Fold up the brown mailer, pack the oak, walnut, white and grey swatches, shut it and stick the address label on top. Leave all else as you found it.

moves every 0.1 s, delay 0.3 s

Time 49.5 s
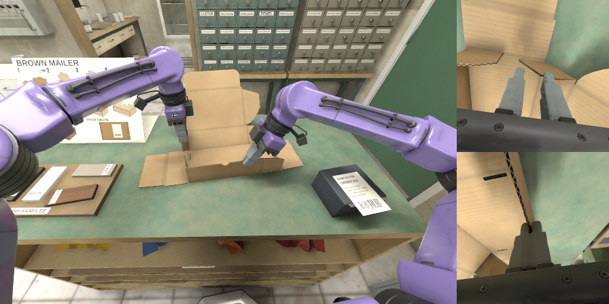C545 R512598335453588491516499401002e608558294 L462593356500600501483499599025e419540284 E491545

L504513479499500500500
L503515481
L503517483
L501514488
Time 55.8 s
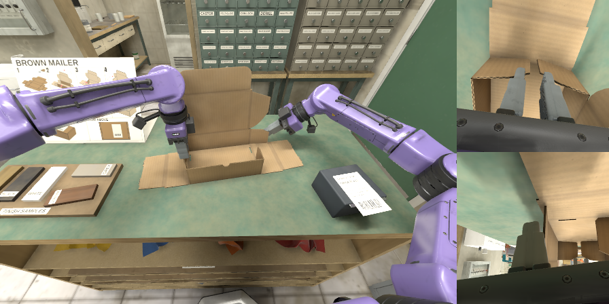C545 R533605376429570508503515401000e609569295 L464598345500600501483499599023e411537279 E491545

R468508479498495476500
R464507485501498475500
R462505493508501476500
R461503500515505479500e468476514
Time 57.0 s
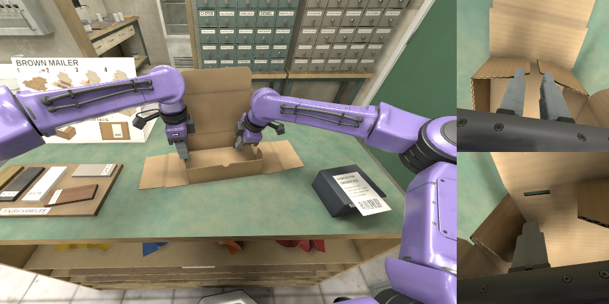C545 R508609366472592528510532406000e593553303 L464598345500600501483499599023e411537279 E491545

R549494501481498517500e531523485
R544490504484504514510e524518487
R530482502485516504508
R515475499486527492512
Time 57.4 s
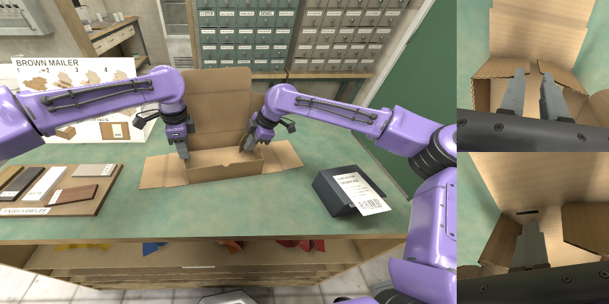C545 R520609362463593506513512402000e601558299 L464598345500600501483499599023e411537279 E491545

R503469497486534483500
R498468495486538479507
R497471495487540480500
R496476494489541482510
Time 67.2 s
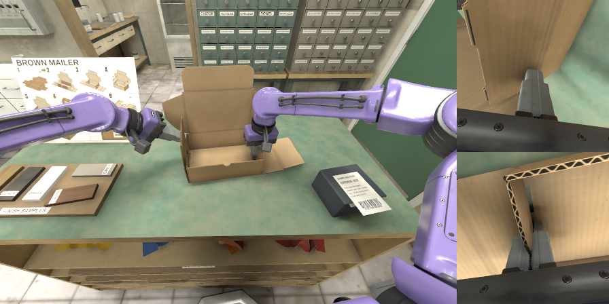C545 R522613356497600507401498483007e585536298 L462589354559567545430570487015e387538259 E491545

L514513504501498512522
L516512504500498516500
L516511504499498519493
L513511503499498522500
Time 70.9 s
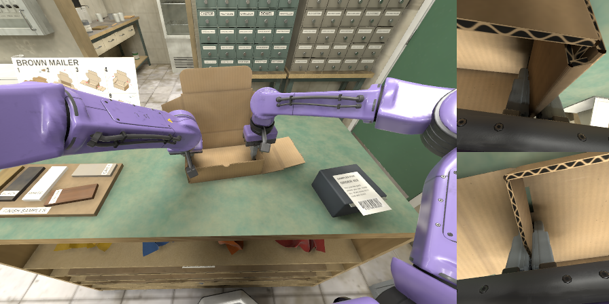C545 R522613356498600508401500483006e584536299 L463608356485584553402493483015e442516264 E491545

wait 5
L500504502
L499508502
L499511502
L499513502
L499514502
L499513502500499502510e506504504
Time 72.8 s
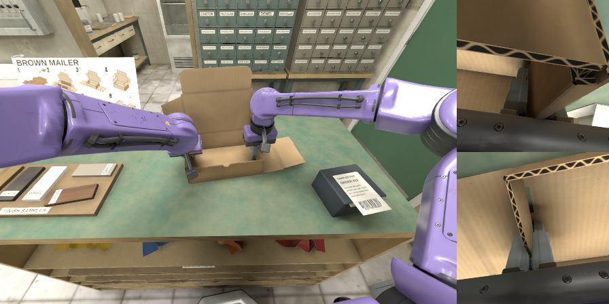C545 R522613356498600508401500483006e584536299 L464610356488584553402497482018e440516265 E491545

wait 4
L499502502
hold
hold
hold
R501505500499500500514 L500502502500500499482
R501500500499500500518 L501503502500500498500
R503484500
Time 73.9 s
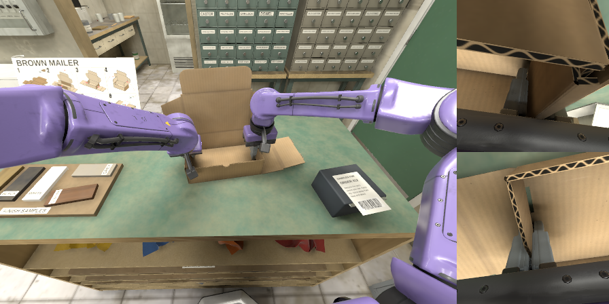C545 R522613356498600508401500483006e584536299 L464610356488584553402497482018e440516265 E491545

R504467499499500500504 L499503501500500499500
R504453498e504485486
R506449498500500501494e506487486
R514455503500500505500
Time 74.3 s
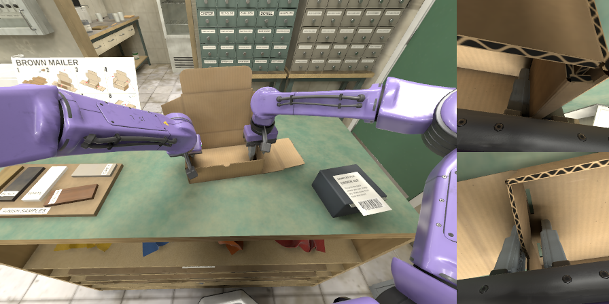C545 R523609356498600507401500483028e584534297 L464609356490584553402499483013e439516264 E491545

R526462510501501510488
R539472518501501517500
R549479523501501523497
R555487525502502528500e557539483
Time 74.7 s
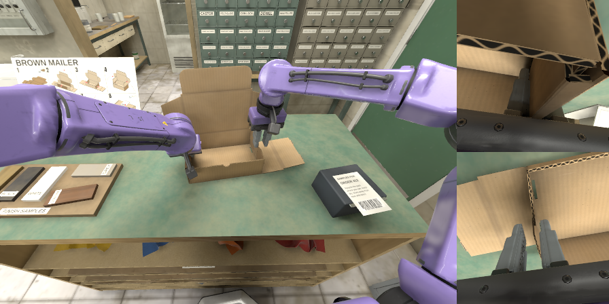C545 R527594356494600508402495483010e589532292 L464609356491584554402500483013e439516264 E491545

R556494524503504532495e557547480 L500503501500500500500
R557502522504506535500e555554477 L499503501501500494500
R557507521505507538500 L498502500502500487500
R558509520505507540500 L497502500503500480500
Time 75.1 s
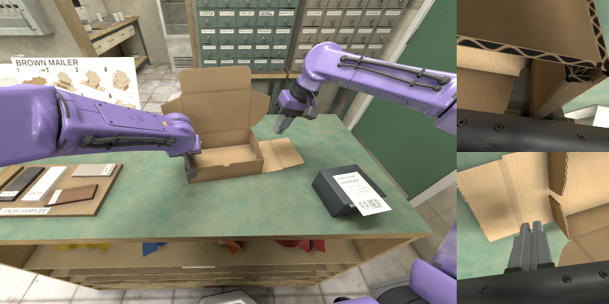C545 R543588363466593510407468485000e606542287 L464610356490584554402500483013e439516264 E491545

R555509519505507538500 L496502500504500478500
R541506514504506528500 L496501500504500477500
R523503508 L496501500503499479500
L496501500502499484500
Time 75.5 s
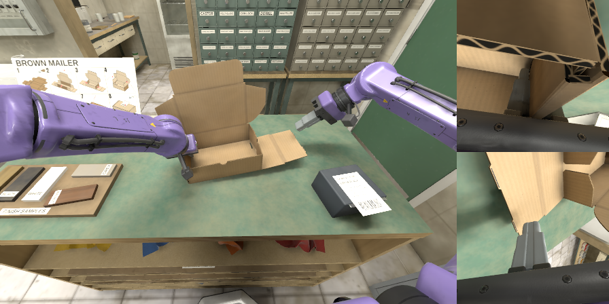C545 R562591370431570518428432488000e620560279 L463610356505583556403517483013e431516263 E491545

hold
hold
hold
L501501500500500500500
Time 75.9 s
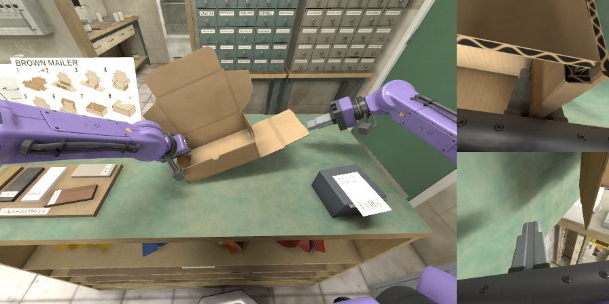C545 R568591372423560522437423489000e622564276 L462610356520578559408536484013e422517262 E491545

hold
hold
hold
hold
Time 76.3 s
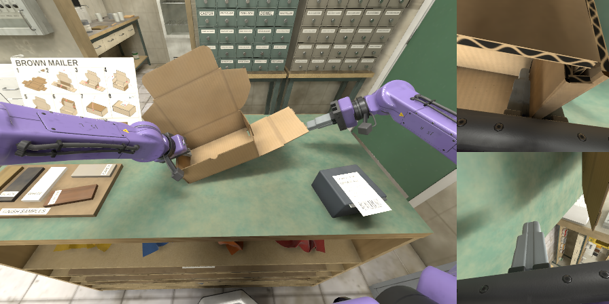C545 R568591372423560522437423489000e622564276 L462610356520578559408536484013e422517262 E491545

R484500498
R467500495
R453499492
R449499491
R449498491
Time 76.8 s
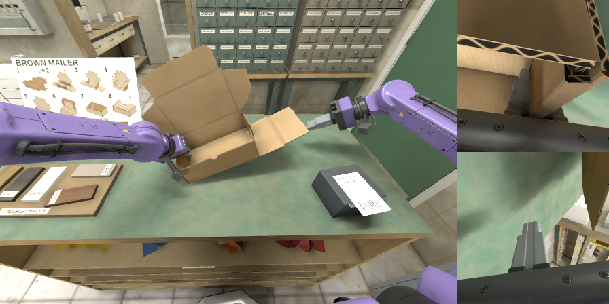C545 R566591371423560522437423489000e622563277 L462610356521578559408536484013e422517262 E491545

R451497491
R461488493
R472478495500500500500e494491506
R480471497500500499500
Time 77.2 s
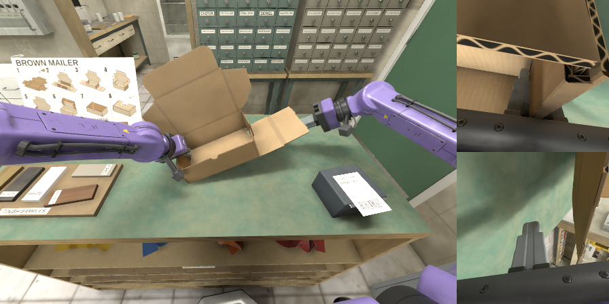C545 R549591369423560522437423489000e621561278 L462610356521578559408537484013e422517262 E491545

R482469497500500498500
R481473497500500497500 L500501500499500501500
R481479497501500496500 L500501500499500503500
R485493498501500495500 L501501500498500508500
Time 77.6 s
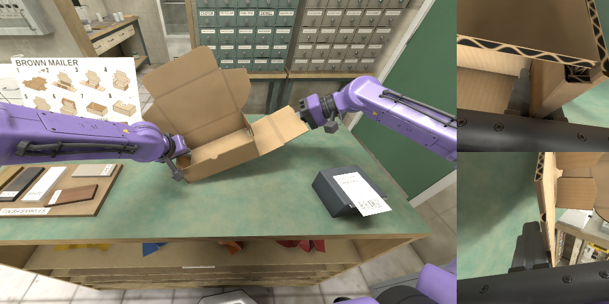C545 R540584367423560522436424489000e618557280 L462610356521578559408537484013e422517262 E491545

R489505498501500495500 L502501500498500512500
R492514499501500496500 L503501500497500515500
R492518499500500497500 L503502500497500516500e525499503
R490519498 L503502501497500517500
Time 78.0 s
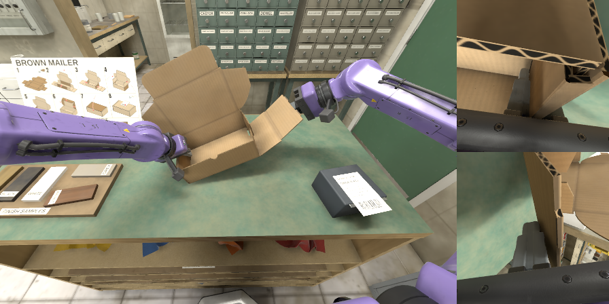C545 R534578366426564523433427489000e616553281 L462610356518579558407533483013e425516262 E491545

R486518498 L503502501497501517500
R480517496 L502503501497501517500
R475514496 L502503501497500516500
R477510496501500500500
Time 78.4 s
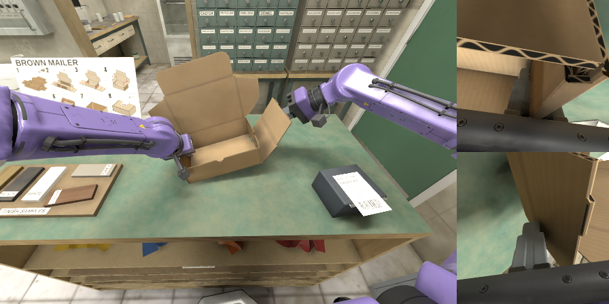C545 R531584365429566523430429488000e615553282 L463609356504583556403516482013e432516263 E491545

R483506498502501500530
R490507499502501499500 L500503500499500502500
R492510499503502496540
R491512498504502493537
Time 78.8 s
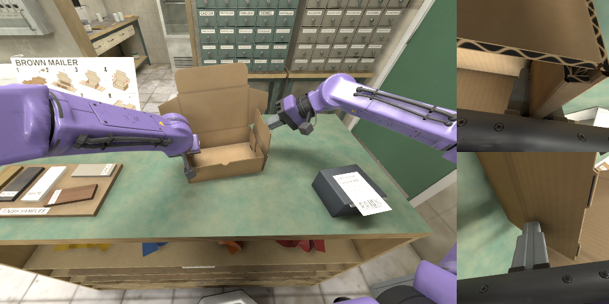C545 R524588364429566523430429488000e613551284 L464609356491584554402501482013e439516264 E491545

R487513498505503489534
R484511498506502485500e483478506
R484510498506502481493e477472507
R487510498506502478500
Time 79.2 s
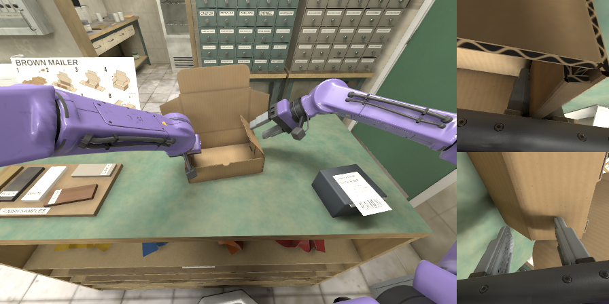C545 R521591364432569527427433487076e612549285 L464609356490584554402500482013e439516264 E491545

R491510499506502477487
R495510499506501476500
R498510500506501476497
R500513501507501476500 L500503501
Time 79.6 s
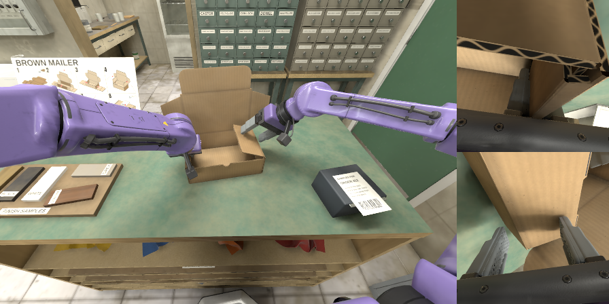C545 R517594363448579533415450485062e604539287 L464609356490584554402500482013e440516264 E491545

R502515501506501478500
R503513502505500485500
R502508501502500492500
R501504501501500497500
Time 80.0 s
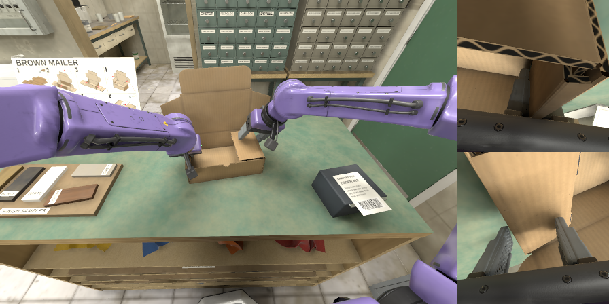C545 R516598363471587540404475484059e592529287 L464609356490584554402500482013e440516264 E491545

hold
hold
hold
R501508504503500497500e495499502
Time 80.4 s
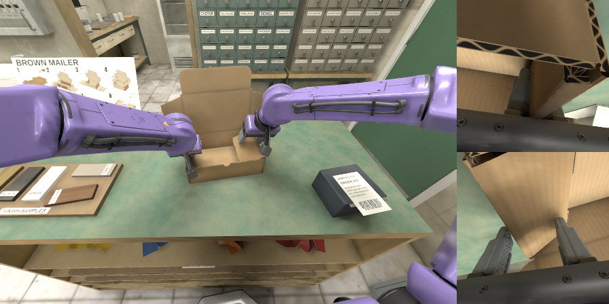C545 R517600363480588543402486483059e589527287 L464609356490584554402499482013e440516264 E491545

R503516506507501493484e486495503
R504523507510501487500
R505525507511501483492
R506519505509500481500
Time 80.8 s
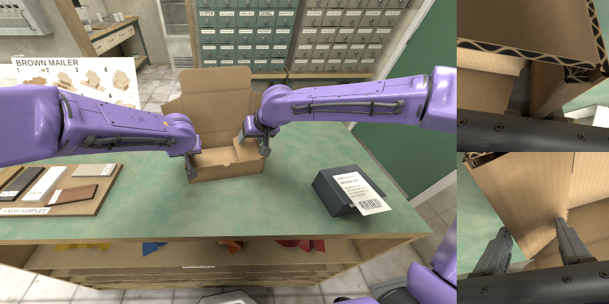C545 R517602364482587546402488483048e587526288 L464609356490584554402500482013e440516264 E491545

R508510504506500481500
R508503503
R507500502501500494490
R506500502500500501483
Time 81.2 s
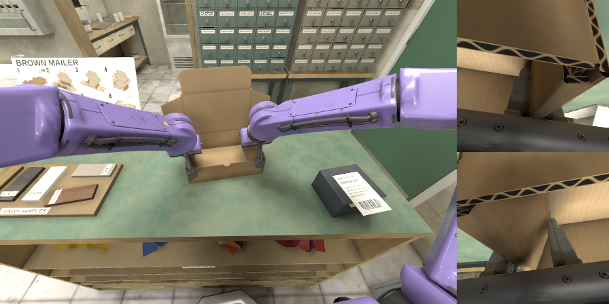C545 R519608365499584555402509483040e576522288 L464609356490584554402500482013e440516264 E491545

R506501502500500503490
R505502503500501502490
R504500502499501502490
hold
